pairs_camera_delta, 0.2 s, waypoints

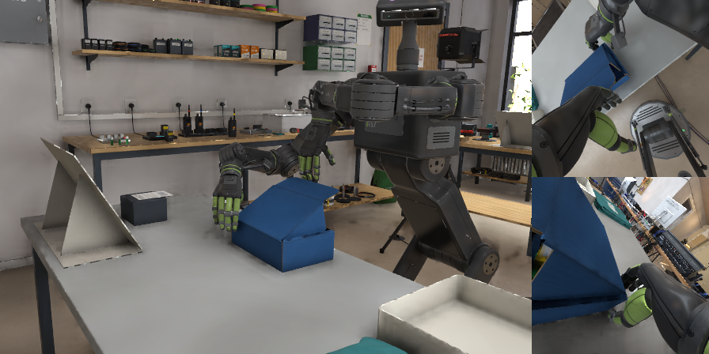R -87 130 1216, -2 100 -1, 0 -1 -100, 52, tips 15 13 124, 21 81 126, 4 81 125, -12 82 121, -27 83 109. L 158 -18 1303, 40 81 43, 74 -56 38, 81, tips 15 1 125, 21 -95 126, 4 -95 126, -13 -96 122, -28 -95 107. Base. Camera 1202, 1 -98 -20

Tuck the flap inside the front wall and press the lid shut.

R: position x=+0 y=+0 z=+0 grip=-1 thumb thumb_x=+0 thumb_y=+0 thumb_z=+0 index index_x=+0 index_y=+0 index_z=+0 ring ring_x=+0 ring_y=+1 ring_z=+0 | L: position x=-7 y=+9 z=-3 rotation rx=-0.4 ry=+0.0 rz=+0.2 grip=-1 thumb thumb_x=+0 thumb_y=+0 thumb_z=+0 index index_x=+0 index_y=+0 index_z=+0 ring ring_x=+0 ring_y=+0 ring_z=+0 little little_x=+0 little_y=-1 little_z=+0 | base forward=+0 left=+0 turn_left=+0.0
